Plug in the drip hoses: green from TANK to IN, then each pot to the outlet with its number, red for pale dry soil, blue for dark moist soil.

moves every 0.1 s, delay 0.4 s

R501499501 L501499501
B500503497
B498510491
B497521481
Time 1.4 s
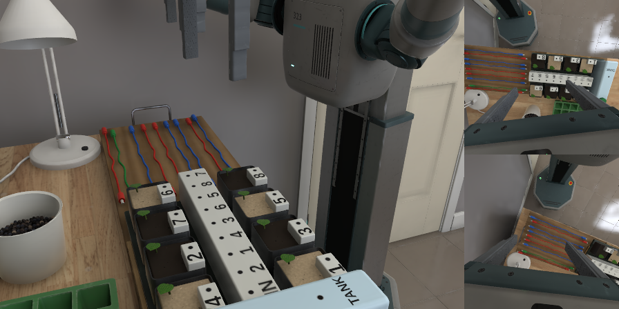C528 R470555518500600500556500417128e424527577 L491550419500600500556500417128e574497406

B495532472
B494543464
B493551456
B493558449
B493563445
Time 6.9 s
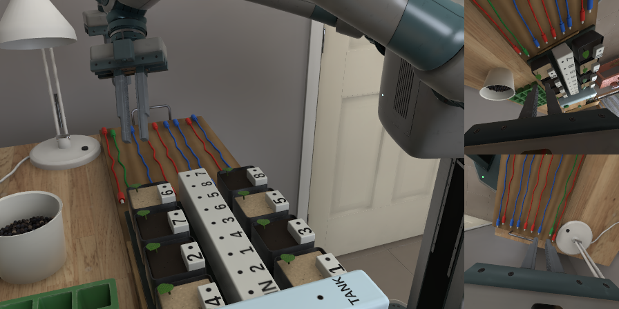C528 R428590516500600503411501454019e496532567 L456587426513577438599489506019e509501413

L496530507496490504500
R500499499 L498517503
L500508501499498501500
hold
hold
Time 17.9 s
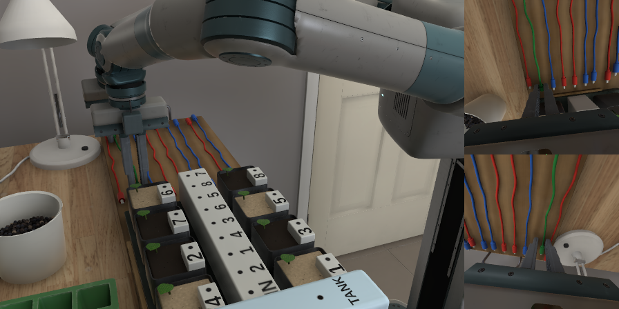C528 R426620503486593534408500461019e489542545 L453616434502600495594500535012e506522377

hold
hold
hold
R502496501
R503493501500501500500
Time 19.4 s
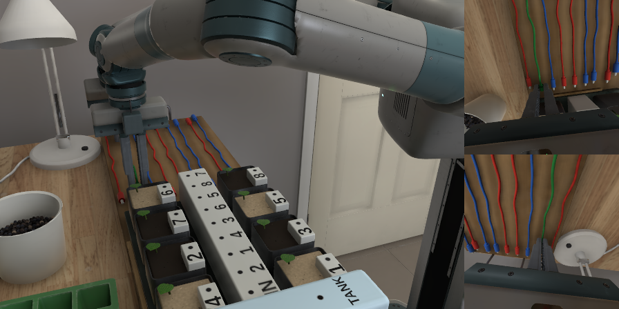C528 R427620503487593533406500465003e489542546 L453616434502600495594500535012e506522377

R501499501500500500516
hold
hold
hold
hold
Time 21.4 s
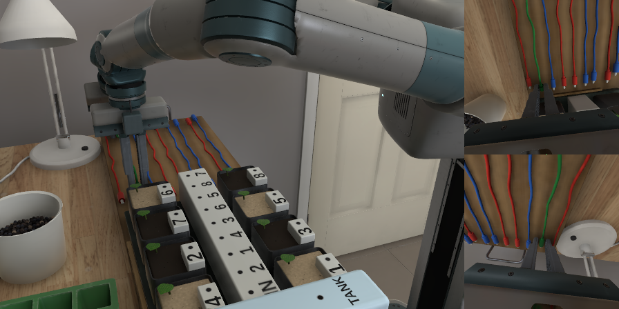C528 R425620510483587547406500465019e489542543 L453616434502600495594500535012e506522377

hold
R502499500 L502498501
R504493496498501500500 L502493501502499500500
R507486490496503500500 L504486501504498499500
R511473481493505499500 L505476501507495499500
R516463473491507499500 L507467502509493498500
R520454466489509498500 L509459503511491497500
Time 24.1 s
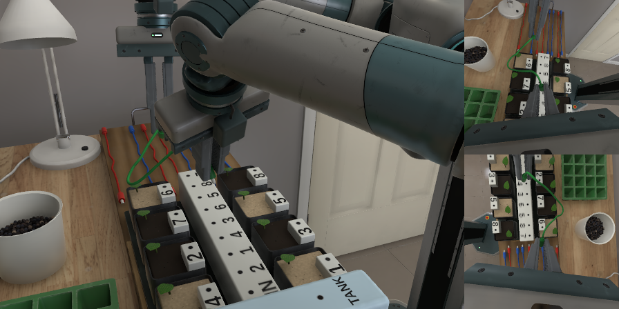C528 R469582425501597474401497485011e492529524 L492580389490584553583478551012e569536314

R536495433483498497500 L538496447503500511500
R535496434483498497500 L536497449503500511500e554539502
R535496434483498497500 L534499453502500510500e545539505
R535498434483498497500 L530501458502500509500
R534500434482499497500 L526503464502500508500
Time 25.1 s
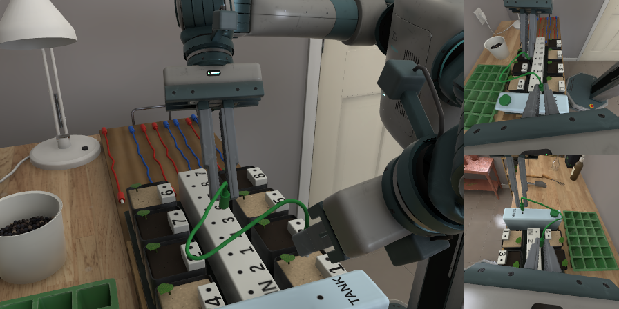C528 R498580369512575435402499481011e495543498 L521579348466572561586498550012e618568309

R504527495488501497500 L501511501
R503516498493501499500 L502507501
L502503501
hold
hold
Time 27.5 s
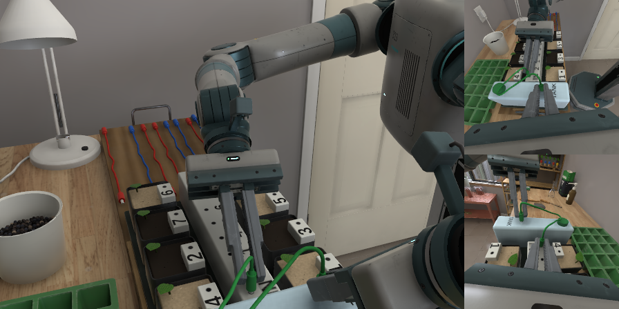C528 R505599355516549414402500482011e496573498 L524590344464570562586501550012e627575312

R501509501 L501509501
R501509501 L501510501
R501510501 L501510501
R501510501
hold
R501505501 L501504501
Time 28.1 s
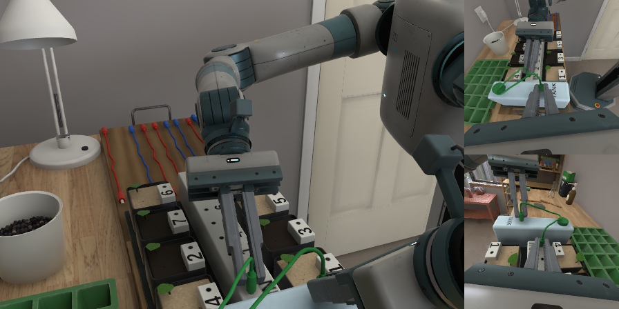C528 R505599355516548414402500482011e496574498 L524591344463570562586501550012e627576312

R501500501 L501501501
R501498501e500492496 L501499501
R501496502e499490498 L501498501
L501497501
hold
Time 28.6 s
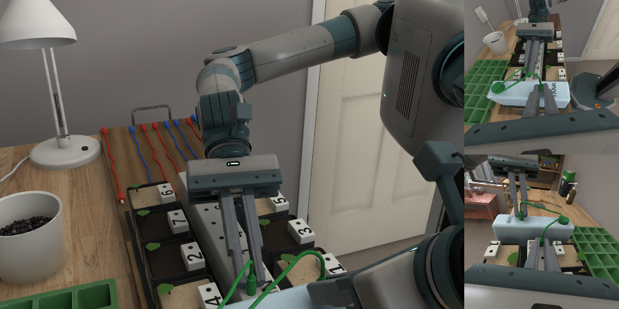C528 R505600355516548414402500482011e496575498 L524591344463569562586501550012e627576313

R501496502
hold
hold
R502498502
hold
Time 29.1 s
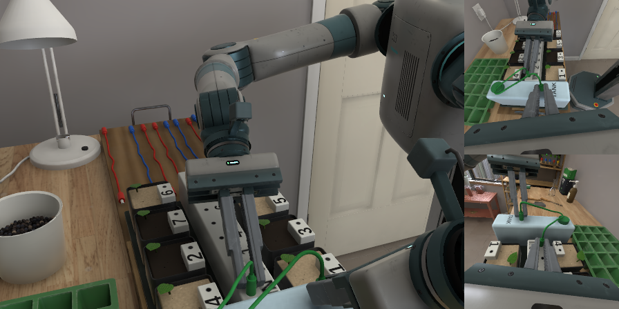C528 R505600355516550415402500482011e496573497 L524591344464570562586500550012e626576312

hold
hold
R502498502500500500510 L501497501500500500510
R502498502500500500507 L501497501500500500507
hold
hold
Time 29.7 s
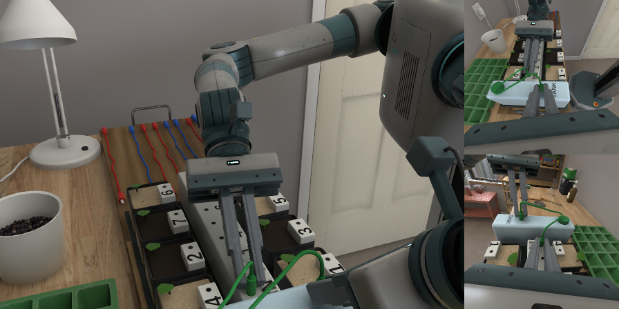C528 R505600355516550415402500482011e496573497 L524591344464571561586500550012e626575312

hold
hold
hold
R501499501
hold
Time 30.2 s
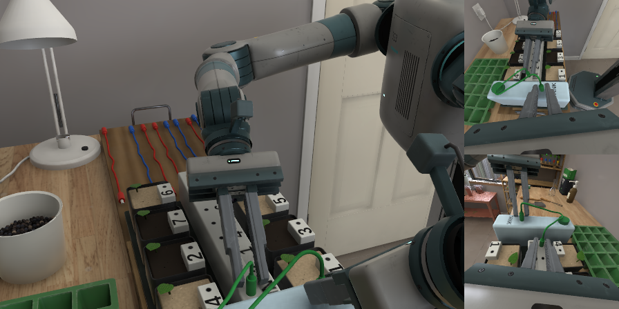C528 R505600355516550415402500482018e496572497 L524591344465571561586500550019e626575312

R500496503 L502497500
R499489508 L503493497
R497480516 L506486494
R496470527 L508477490
R493467539502500500500 L509471489499500500500
R489470553505500501500 L507469493497500499500
R485478563508501502500 L504470500494500498500
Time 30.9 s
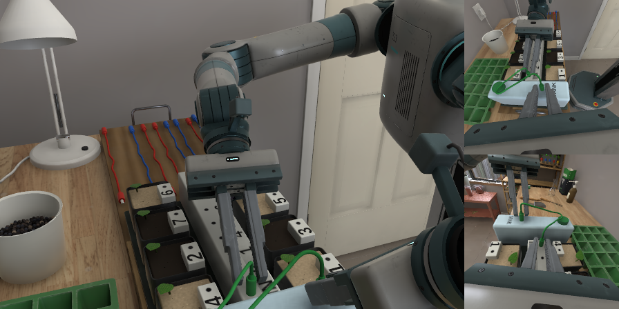C528 R505599356515550415402500482018e496572498 L524590343464571561586500550019e626575312

R482486569511501502500 L499472510491501496500
R480492572512501502500 L495475518489501495500
R480495573513501502500 L492479526487501494500
R480496573514501502500 L489482530486501494500
R480496573514501502500 L487486536485502493500
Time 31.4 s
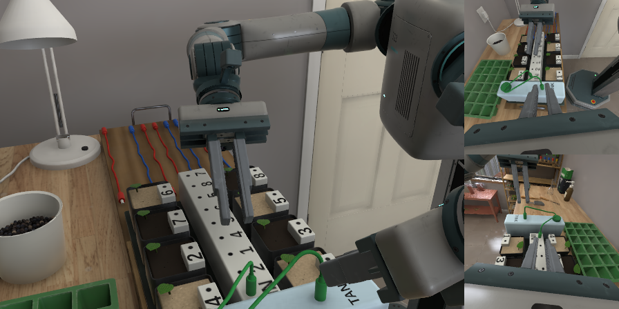C528 R500588374514555418401500483018e491563512 L527579340465573558586501550019e624572311

R480496574514500503500 L485490541485502493500
R480497574514500503500 L483495548484502493500
R479498575514500503500e506477545 L481499553484502493500
R479499574514500502500 L479504557483502492500e435452507
R479500574514499502500 L477506560483502492500
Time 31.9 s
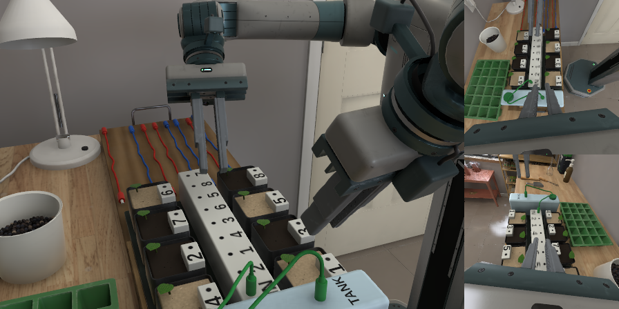C528 R491586403510569429401499485018e488553533 L522572351474586544587502549019e612561308

R479501574514499502500 L476507562482502492500
R480502575514498502500 L476508562482501492500
R479503575514498503500 L477509563482501492500e414446541
R479503574514497503500 L477508563483502492500e414448552
R479505574514497503500 L477508563483502493500
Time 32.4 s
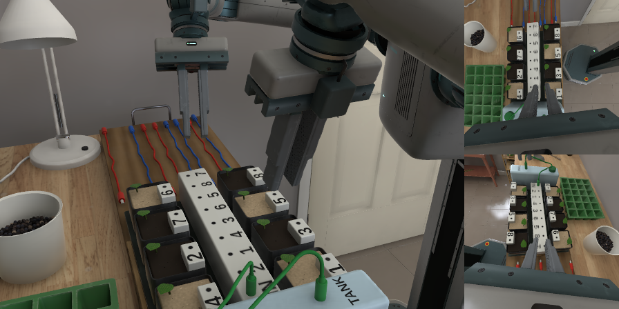C528 R482585433507582443401498485018e490545553 L513572373485596522589503546019e588543309

R480505573514496502500 L476507562482502493500
R479506573514496502500 L476508562482502493500
R479506573514496502500 L476509562482502492500e425470586
R479507574514495503500 L477510562483502492500
R480507574514495503500e512493523 L478512559483502493500
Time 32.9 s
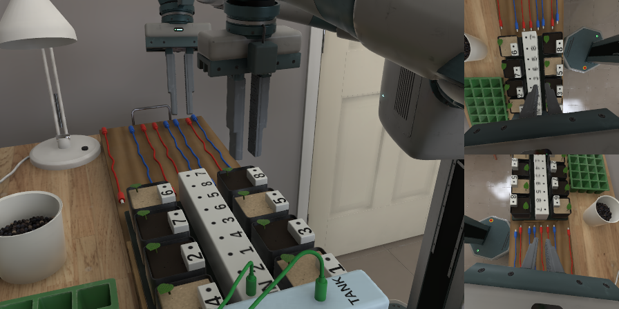C528 R472587462505591459402497481018e495540568 L502576398498600497590503543019e552520326

R480507574514495503500e513493523 L480515555483502493500
R479506573514496503500 L482519550483502493500e458494591
R479507573514496503500 L484525544484502493500e465498589
R479507572514496503500 L486532538483502494500e470507585
R480506569514496503500 L489542533483502493500e473515586
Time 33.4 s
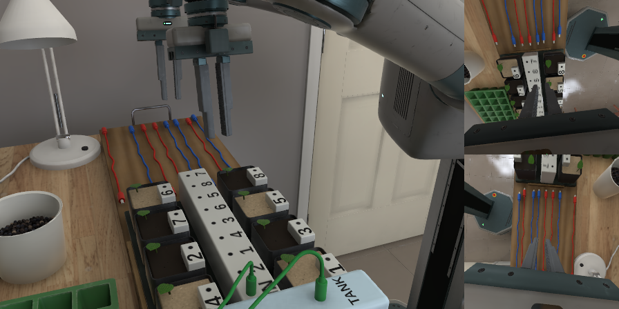C528 R463590492504597477403497474018e500539580 L492581422509596472592503540019e522508360

R483505561512496502500 L491549528482502493500e475527584
R487503546510497502500 L492551523483502493500e478536576
R492502531507498501500 L494547517485502494500e482541563
R496500515 L496537512488502495500
R499499506 L498526507492501497500
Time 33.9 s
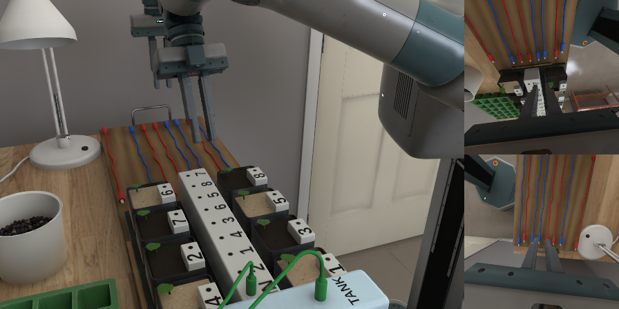C528 R453593522500600495405499468018e506537590 L485593439519584449593501537019e506509396

hold
L500506501
hold
hold
hold
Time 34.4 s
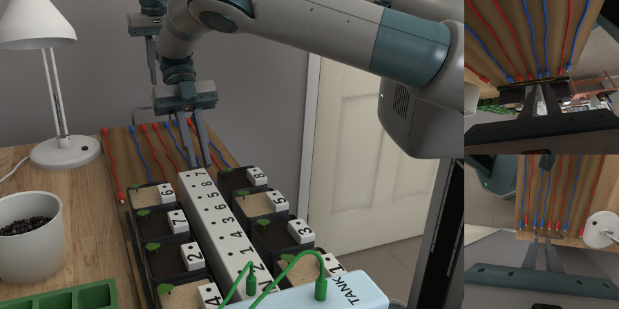C528 R450594533499600503406500466018e508536593 L482610446525571434594500535019e499522421

hold
hold
R501499498 L502499498
R502499496 L502499497
hold
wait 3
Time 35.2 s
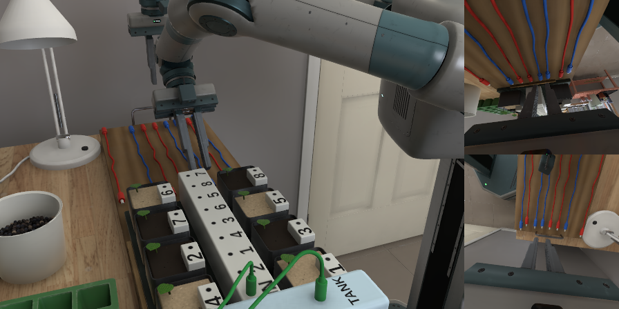C528 R450594533499600503406500466018e508536593 L482611446525571434594500535019e499524422

L503502503502501501500
L505505507504501501500
L508509514508501503500
L510512518510501503500
L510515519510501503500
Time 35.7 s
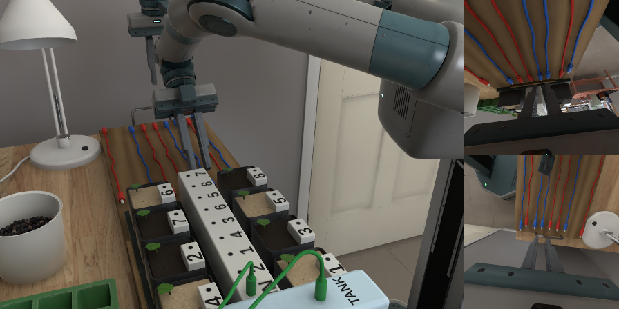C528 R450594532499600503406500466018e507536593 L482611446525571434594500535019e499524422

L509516517509501503500
L506515511
L504513505
L502509501
L501505500501500500500
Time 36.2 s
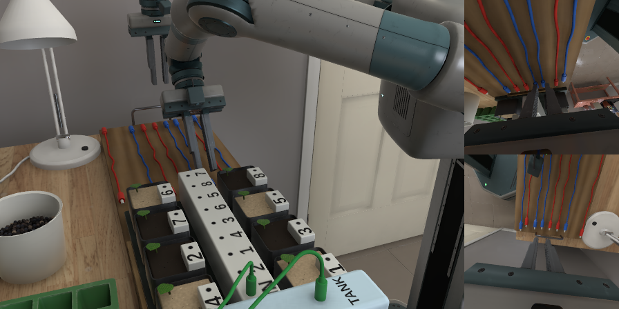C528 R450594532499600503406500466018e507536593 L485615452521578441594500533019e499524421

hold
hold
hold
L502499499500500500481
hold
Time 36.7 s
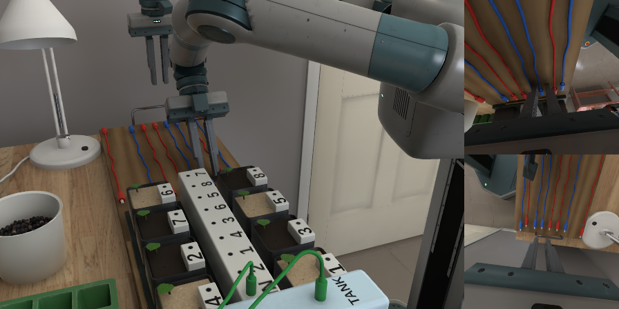C528 R450594532499600503406500466018e507536593 L486620455519581444594500533019e498526420

hold
hold
L502497499
L503494500500499500500
L504495500
L505499500500498500500
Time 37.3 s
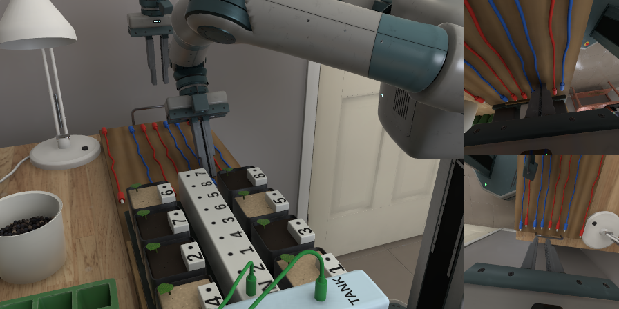C528 R450594532499600503406500466018e507536593 L486620455519581444594500533003e498526420

L504503500
hold
hold
hold
hold
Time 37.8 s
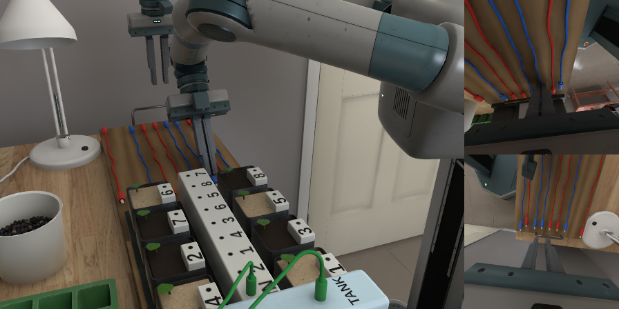C528 R450594532499600503406500466018e507536593 L487619455520581445594500534003e498526420

hold
L501499499500500500516
hold
hold
hold
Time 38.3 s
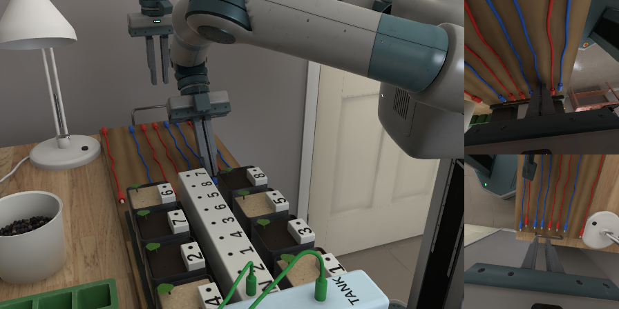C528 R450594532499600503406500466018e507536593 L487620455521581445594500535003e498526420

L501495498
L500488496499500500500
L497482489496500499500
L492480480492499497500
L489482475489499496500
L489486475489499496500
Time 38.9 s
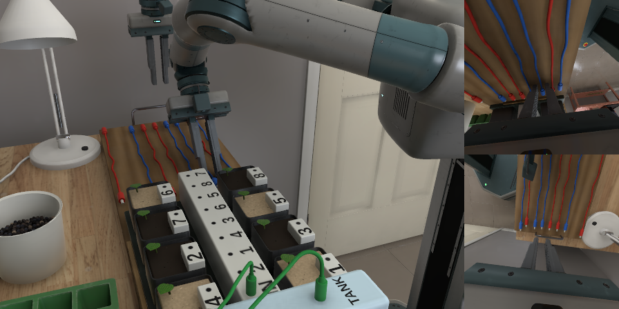C528 R450594532499600503406500466018e507536593 L487620455521581445594500535019e498526420

L492491481492499497500
L496494489
L499497495498500500500
hold
L501499499
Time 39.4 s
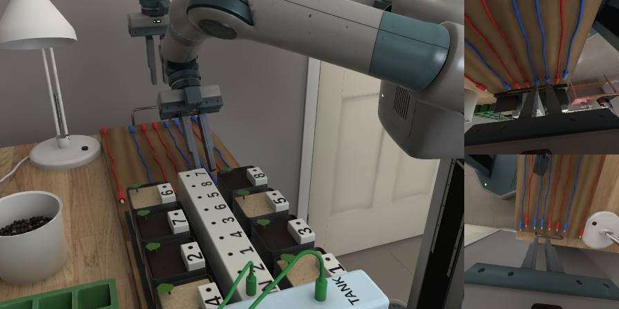C528 R450594532499600503406500466018e507536593 L484613448524574437593500536019e498525421

hold
L501500499
L501505498
L501510498
L501515498e497511506
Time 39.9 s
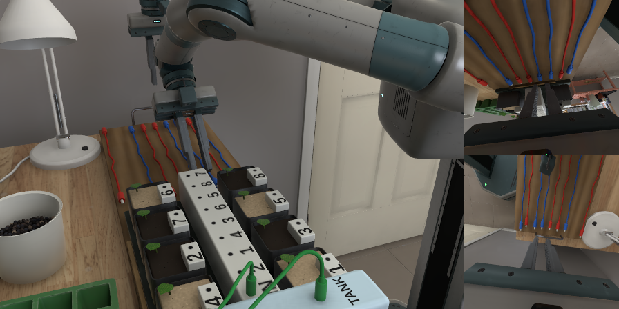C528 R450594532499600503406500466018e507536593 L483612446525571434593500536019e498525421

L501517499
L501516499
L501514499
L501509499
hold
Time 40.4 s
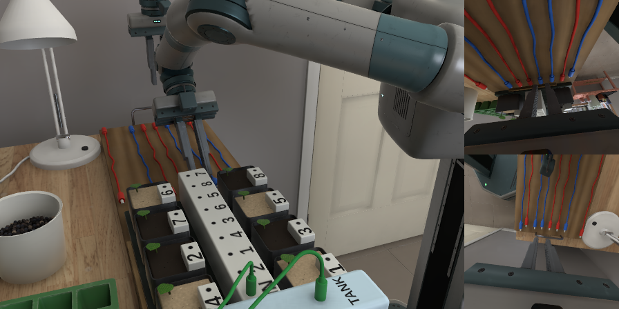C528 R450594532499600503406500466018e507536593 L483615445525571434593500536019e498527421

hold
L501501499500500500481
hold
hold
hold
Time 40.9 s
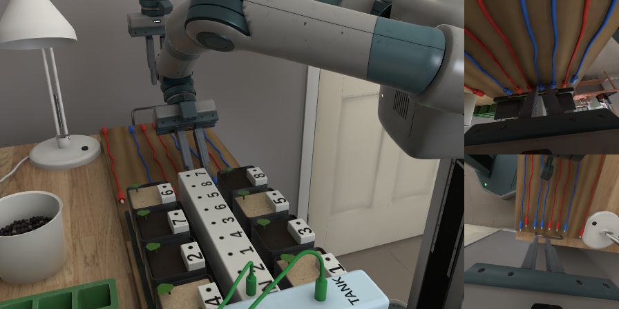C528 R450594532499600503406500466018e507536593 L483620445525571434593500536019e497530422

hold
R501500498502500501500 L501499499503500501500
R502503497503500501500 L501498499505500502500
R503506495505500502500 L501496499509500504500
R503508494507500503500 L501494499513500505500
R504509493508500503500 L501493500516500506500
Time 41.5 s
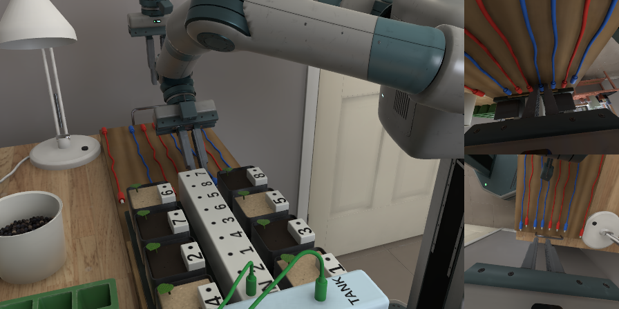C528 R450594532499600503406500466018e507536593 L483620445526571434593500536012e497530423

R504510492509500503500 L501493500519500507500
R504512492510500504500 L501495500521500507500
R504515491511500504500 L500495501521500508500
R505516491512500504500 L501496501522500507500
R505517490512500504500 L500496501521500508500
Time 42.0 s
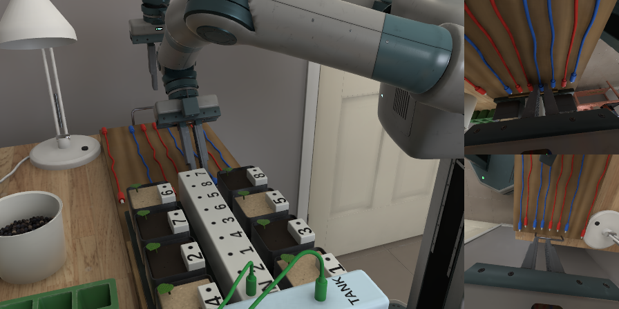C528 R451597530496599511406500466018e506536590 L483618446521581446593500536012e498525414

R505517490513500505500 L500496501522500507500
R505518489514500505500 L500497501521500507500e513501450
R505519489514500505500e486497469 L501497501519500507500
R506518489514500505500e486492464 L501497501515500506500
R505515491512500505500e489492469 L501498501510500504500
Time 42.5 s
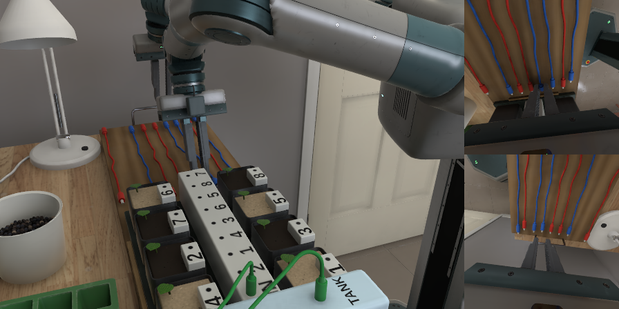C528 R452604527491596527406500466018e502536584 L482617446510595472593501536012e502520393

R504511493509500504500 L501498501506500502500
R502506497505500502500
R502503499
hold
hold
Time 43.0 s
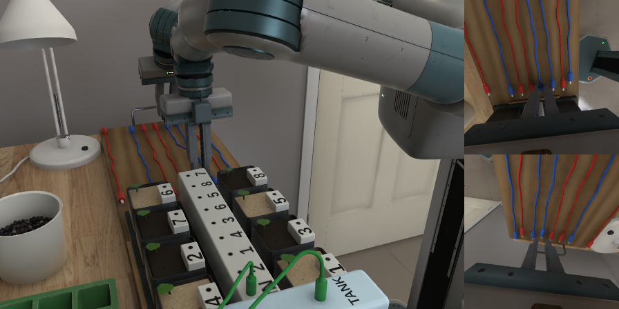C528 R454611523484588544406500466018e497535571 L482616446502600494593500536012e507520376

hold
hold
hold
hold
R501499501 L501499501
hold
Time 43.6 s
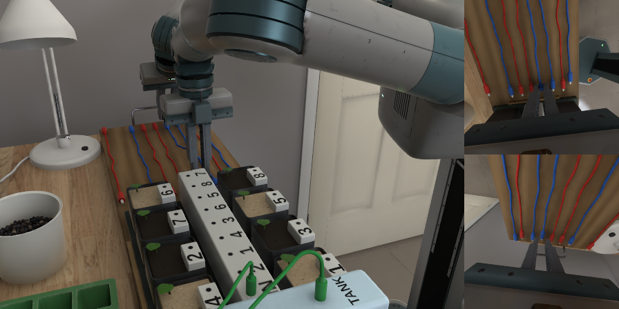C528 R454613522483587547406500466018e496535568 L482616447502600495593500536012e508521374

R501499501
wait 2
R500504500
R499510500
R499515500500501500500
R500517500
R500516500
R501513500
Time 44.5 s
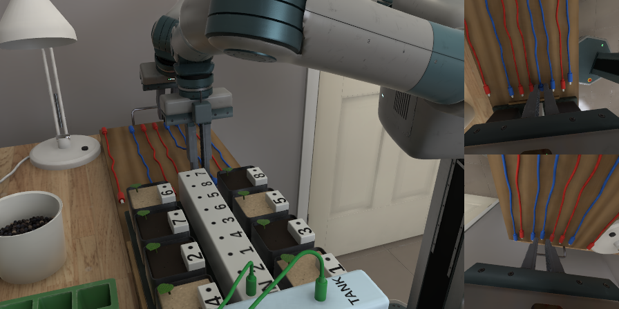C528 R454613523483587547406500466018e496535568 L482616447502600495593500536012e508521374

R501508500
hold
hold
R501500500500500500482
hold
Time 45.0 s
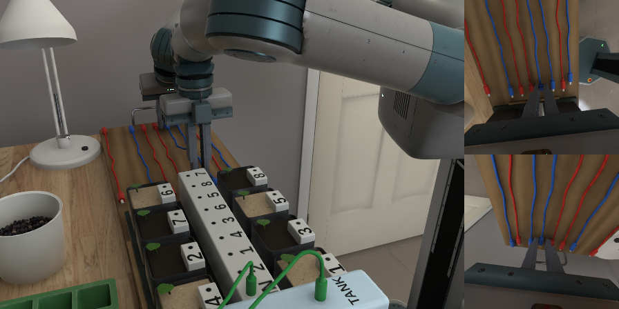C528 R453619523483587547406500467018e495539567 L482616447502600495593500536012e508521374

hold
hold
R501499499
R502494495498501500500 L501494500501498500500
R503486490496502501500 L501487500503495500500
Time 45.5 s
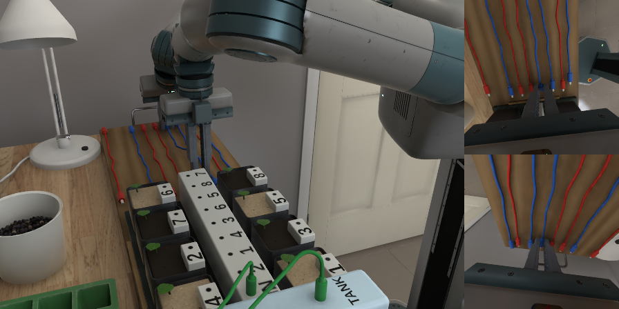C528 R453620523483587547406500467011e495539567 L482616447502600495593500536012e508521374

R505474482493504501500 L502476500505491500500
R507463475491506502500 L502467500507488501500
R509454467488507502500 L503458500508486501500
R510448461486509502500 L502453500510484501500
R511447456485509501500 L503452496511482501500e523483473
R511449451484509501500 L504454491511482501500
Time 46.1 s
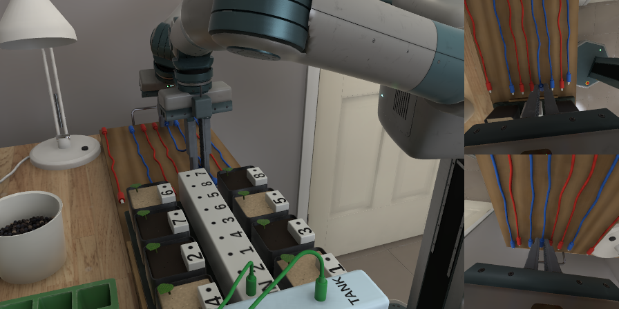C528 R454616519484589543405498469011e495538567 L482612447502600499591499541012e509520372

R512456445483508502500e501481485 L506459482511483502500
R514462440482508502500e499484481 L508465474511484503500
R515470435481508502500 L510472465510484504500
R515475432481507502500 L512478458509485505500
R515483430481506502500 L513484452509487506500
